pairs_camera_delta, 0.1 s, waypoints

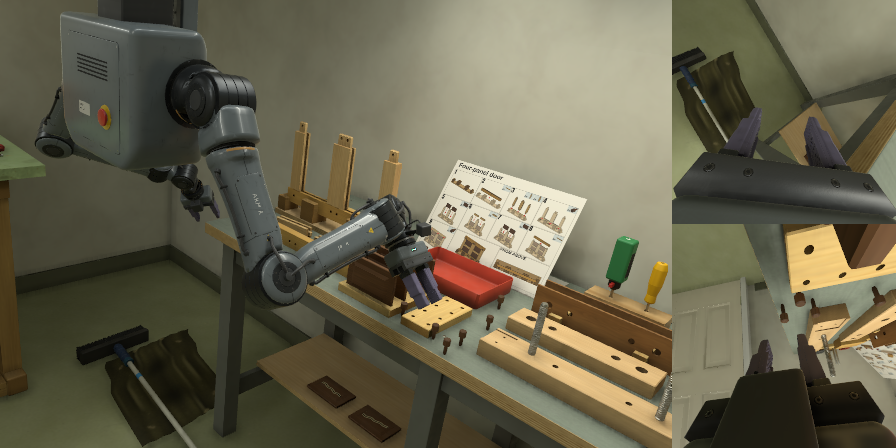R 197 161 1228, 41 89 -21, 70 -17 69, 36. L -430 -31 1917, 15 56 82, 98 -17 -6, 58. Base. Camera 1452, 12 -93 -34

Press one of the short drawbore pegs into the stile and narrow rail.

R: position x=+6 y=+12 z=-2 rotation rx=+0.7 ry=+0.1 rz=-0.4 | L: position x=+0 y=+0 z=+0 | base forward=+0 left=+0 turn_left=+0.0
